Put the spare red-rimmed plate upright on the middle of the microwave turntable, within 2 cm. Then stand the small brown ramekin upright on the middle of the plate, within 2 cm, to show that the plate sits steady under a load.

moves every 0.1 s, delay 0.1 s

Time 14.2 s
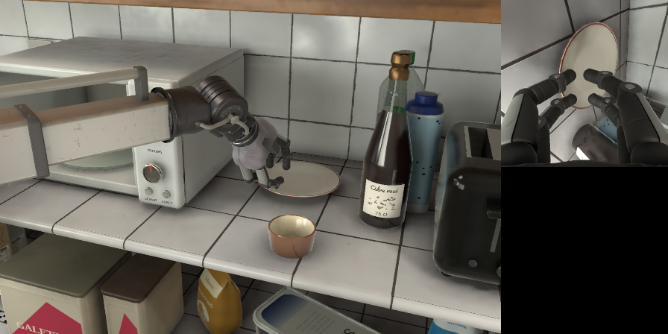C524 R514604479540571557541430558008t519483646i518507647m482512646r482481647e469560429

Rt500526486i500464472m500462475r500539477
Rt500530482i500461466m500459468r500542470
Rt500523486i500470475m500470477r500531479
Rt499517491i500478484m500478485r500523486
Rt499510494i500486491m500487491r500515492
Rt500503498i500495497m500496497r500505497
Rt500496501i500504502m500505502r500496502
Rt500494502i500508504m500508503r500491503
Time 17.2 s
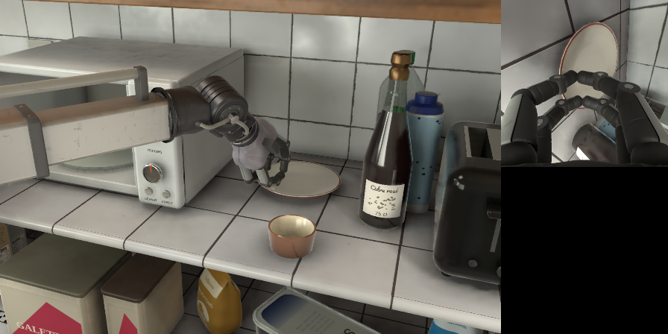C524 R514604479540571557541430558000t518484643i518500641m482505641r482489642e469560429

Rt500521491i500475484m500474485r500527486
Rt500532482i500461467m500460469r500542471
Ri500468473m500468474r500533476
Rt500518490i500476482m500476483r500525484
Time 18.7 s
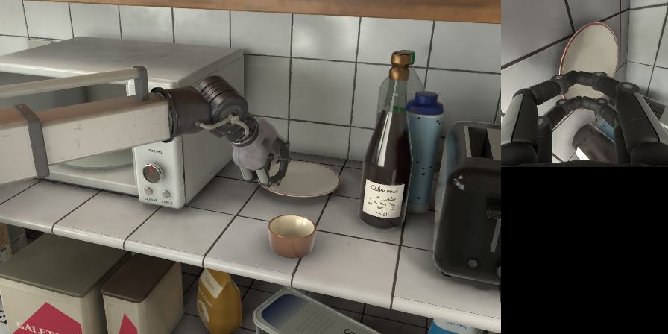C524 R514604479540571557541430558000t518487642i518497640m482501640r482491641e469560429

Rt500507496i500490494m500490495r500511495
Rt500501500i500498500m500499500r500502500
Rt500494502i500508504m500508504r500493503
Rt500492503i500510505m500511504r500490504
Rt500494502
Rt500508497i500491495m500491495r500510496
Rt500524488i500471479m500470481r500531482
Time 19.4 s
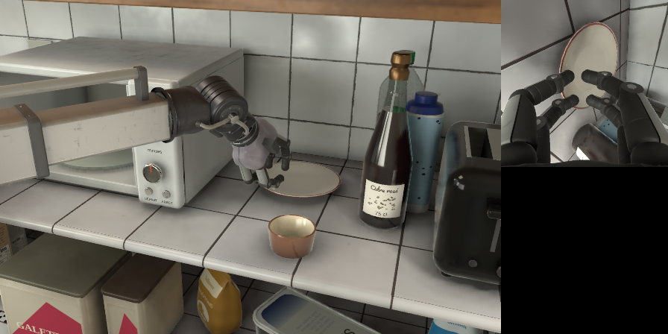C524 R514604479540571557541430558010t518480645i518505644m482511644r482483645e469560429

Rt500532481i500461466m500460469r500542470
Rt500524486i500470475m500470477r500531477
Rt500517491i500478484m500478486r500524485
Rt500510495i500486492m500487493r500515492
Rt500504498i500494497m500495498r500507497
Rt500497501i500503502m500504502r500497501
Rt500491503i500511505m500511505r500489504
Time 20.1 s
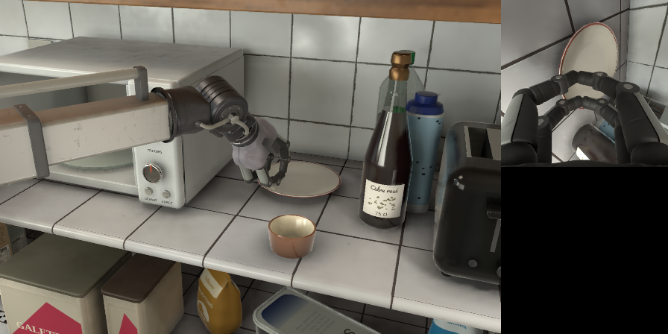C524 R514604479540571557541430558000t518487642i518497640m482502640r482491641e469560429

hold
Rt500499501i500503502m500503502r500498502
Rt500517493i500479487m500479488r500522489
Rt500530484i500463471m500462473r500539474
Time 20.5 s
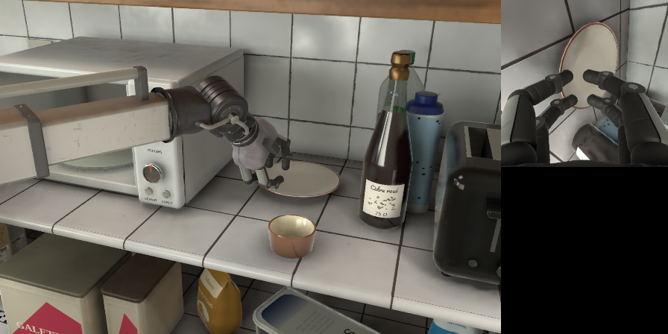C524 R514604479540571557541430558011t518479645i518506644m482511644r482482645e469560429

Rt500529483i500464470m500464472r500538473
Rt500521488i500474480m500474481r500528482
Rt500515493i500482488m500482489r500520489
Rt500508496i500490494m500490495r500511495
Rt500501500i500499500m500499500r500502500
Rt500494502i500508504m500508504r500493503
Rt500492502i500510505m500511504r500490503
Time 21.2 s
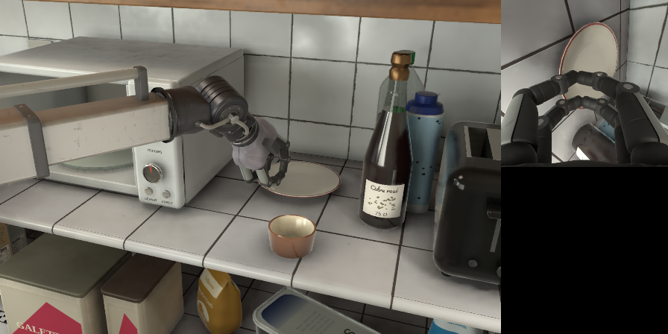C524 R514604479540571557541430558000t518486643i518497640m482502640r482491642e469560429

Rm500509504r500492503
Rt500509496i500489494m500489494r500512495
Rt500525488i500469478m500468479r500532481
Rt500532482i500461467m500460469r500541471
